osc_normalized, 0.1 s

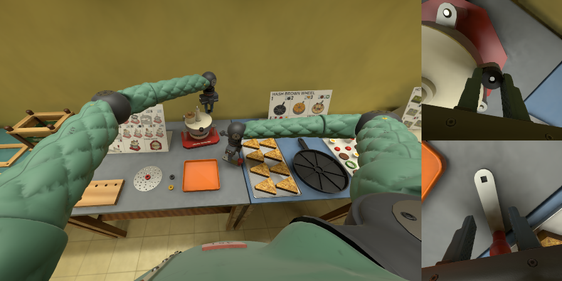R 586 -262 58, 0 0 -100, 71 -71 0, 45. L 899 -200 170, 0 0 -100, 15 -99 0, 25. Base. Head -14 47. Camera 143 -25 737, 65 -16 -74, -24 -97 0

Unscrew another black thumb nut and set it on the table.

[0.000, 0.000, 0.000, 0.000, 0.000, 0.000, 0.19, 0.000, 0.000, 0.000, 0.000, 0.000, 0.318, 0.99, 0.000, 0.000, 0.000, 0.000, 0.000]
